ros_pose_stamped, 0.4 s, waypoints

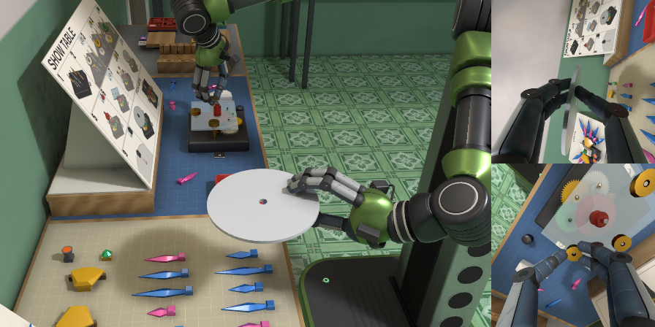R 497 -187 81, 1 0 -100, 68 73 1, 14, tips 0 -17 145, 12 15 146, -12 14 146. L 384 336 177, 88 -45 17, 15 -8 -99, 0, tips 0 9 144, 12 -7 146, -12 -6 146. Base. Camera 528 928 625, -9 -83 -56, -100 9 2
right_pose: {position: {x: 0.4966, y: -0.1870, z: 0.0808}, orientation: {x: 0.366, y: 0.931, z: 0.002, w: 0.003}}
right_gripper: {position: 0.0137}
right_thumb: {thumb_x: 0.0000, thumb_y: -0.0166, thumb_z: 0.1452}
right_index: {index_x: 0.0115, index_y: 0.0147, index_z: 0.1460}
right_middle: {middle_x: -0.0115, middle_y: 0.0137, middle_z: 0.1457}
left_pose: {position: {x: 0.3842, y: 0.3355, z: 0.1770}, orientation: {x: -0.336, y: 0.549, z: -0.654, w: 0.397}}
left_gripper: {position: 0.0000}
left_thumb: {thumb_x: 0.0000, thumb_y: 0.0087, thumb_z: 0.1438}
left_index: {index_x: 0.0115, index_y: -0.0071, index_z: 0.1455}
left_middle: {middle_x: -0.0115, middle_y: -0.0064, middle_z: 0.1456}
base: {forward: 0.0000, left: 0.0000, turn_left: 0.000}

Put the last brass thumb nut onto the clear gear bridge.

right_pose: {position: {x: 0.4947, y: -0.1869, z: 0.0828}, orientation: {x: 0.378, y: 0.926, z: -0.001, w: 0.001}}
right_gripper: {position: 0.0154}
right_thumb: {thumb_x: 0.0000, thumb_y: -0.0187, thumb_z: 0.1452}
right_index: {index_x: 0.0115, index_y: 0.0161, index_z: 0.1461}
right_middle: {middle_x: -0.0115, middle_y: 0.0154, middle_z: 0.1458}
left_pose: {position: {x: 0.3840, y: 0.3361, z: 0.1769}, orientation: {x: -0.336, y: 0.550, z: -0.654, w: 0.397}}
left_thumb: {thumb_x: 0.0000, thumb_y: -0.0164, thumb_z: 0.1297}
left_index: {index_x: 0.0115, index_y: 0.0208, index_z: 0.1276}
left_middle: {middle_x: -0.0115, middle_y: 0.0157, middle_z: 0.1325}
base: {forward: 0.0002, left: -0.0001, turn_left: 0.000}
